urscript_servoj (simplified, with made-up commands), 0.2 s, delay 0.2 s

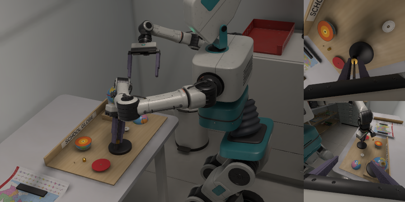R joints 69 35 -49 88 112 -90 132, 463 -50 975, -20 73 -65, 98 21 -7, 128. L joints 93 42 -102 104 -103 100 32, 457 288 815, 3 40 -92, -48 -80 -36, 23. Torso joints 274. Base. Camera -430 1705 2018, 38 -77 -52, -92 -39 -8
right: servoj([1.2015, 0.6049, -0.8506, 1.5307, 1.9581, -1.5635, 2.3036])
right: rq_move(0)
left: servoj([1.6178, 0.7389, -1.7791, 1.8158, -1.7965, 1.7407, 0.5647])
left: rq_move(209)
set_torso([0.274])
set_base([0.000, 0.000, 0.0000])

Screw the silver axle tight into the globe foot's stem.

left: servoj([1.6490, 0.7339, -1.8191, 1.8151, -1.7755, 1.7156, -0.3887])
left: rq_move(255)
set_base([0.000, 0.000, -0.0001])
